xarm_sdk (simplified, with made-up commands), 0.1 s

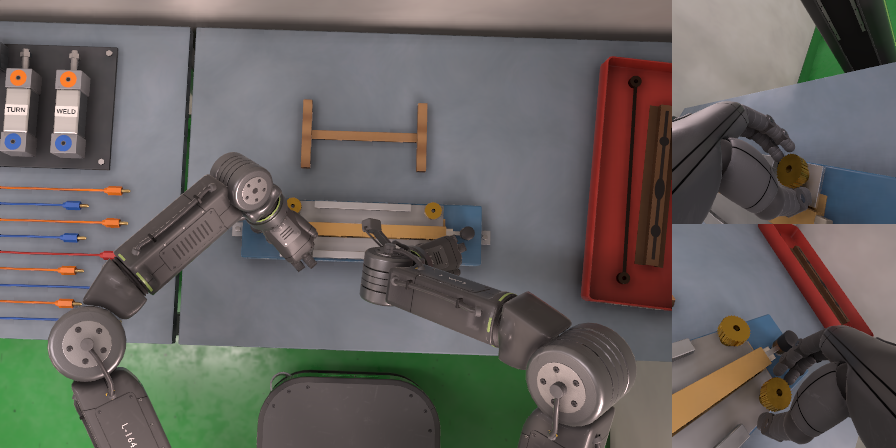R 488 -114 68, 0 1 -100, 35 -94 -1, 36, tips 12 15 104, 20 63 105, 6 64 105, -8 34 53, -18 33 49. L 489 116 68, -1 -1 -100, 70 71 -1, 35, tips 13 -16 104, 20 -63 105, 5 -63 105, -9 -34 54, -18 -33 47. Base. Camera 404 35 1240, 11 1 -99, 3 -100 0
right.set_servo_cartesian([488.3, -113.5, 68.0, -179.5, -0.2, 20.6])
right.set_gripper_position(376)
right.move_thumb(12.2, 15.3, 104.3)
right.move_index(20.4, 63.4, 105.3)
right.move_middle(5.5, 63.7, 105.3)
right.move_ring(-8.3, 33.9, 52.6)
right.move_little(-17.9, 32.9, 48.6)
left.set_servo_cartesian([489.4, 115.9, 68.2, -179.5, 0.1, 135.2])
left.set_gripper_position(368)
left.move_thumb(13.3, -15.5, 104.1)
left.move_index(20.4, -63.3, 105.5)
left.move_middle(4.9, -62.8, 105.2)
left.move_ring(-8.5, -34.0, 54.2)
left.move_little(-17.9, -33.0, 47.0)
base.move(0.0, 0.0, 0.0)

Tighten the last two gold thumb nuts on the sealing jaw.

right.set_servo_cartesian([489.6, -114.1, 70.3, -179.5, -0.2, 42.6])
right.set_gripper_position(373)
right.move_thumb(12.3, 15.2, 104.3)
right.move_index(20.4, 63.5, 105.3)
right.move_middle(5.5, 63.5, 105.2)
right.move_ring(-8.3, 34.0, 54.1)
right.move_little(-17.9, 32.7, 50.1)
left.set_servo_cartesian([489.8, 116.4, 70.4, -179.8, -0.3, 157.2])
left.set_gripper_position(366)
left.move_thumb(13.7, -15.3, 104.1)
left.move_index(20.4, -63.4, 105.4)
left.move_middle(4.9, -63.6, 105.2)
left.move_ring(-8.5, -33.7, 55.4)
left.move_little(-17.9, -33.0, 48.0)
